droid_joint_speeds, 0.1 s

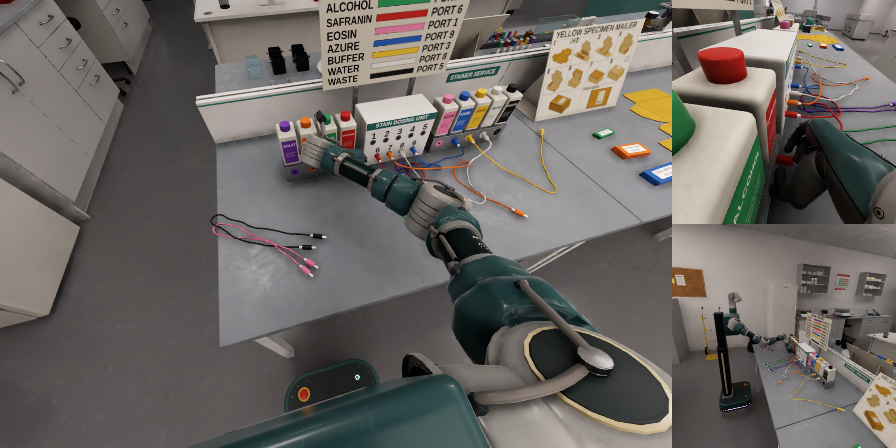R joints 57 22 -64 66 11 -96 145, 703 -219 854, 53 -7 -85, -14 -99 -1, 13, tips 18 27 108, 17 67 107, 6 44 72, -10 40 63, -21 39 59. Torso joints 704. Base. Head -15 56. Camera 123 -21 1413, 54 -14 -83, -26 -97 0

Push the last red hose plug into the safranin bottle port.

[-0.13, 0.29, 0.09, 0.76, 0.02, -0.44, 0.06, 0.87, 0.000, 0.000, 0.000, 0.000, 0.000, 0.000, 0.000, 0.000, 0.000, 0.000, 0.000, 0.000, 0.000, 0.000, 0.000, -0.001, 0.000, 0.000, 0.00, 0.00, 0.00]
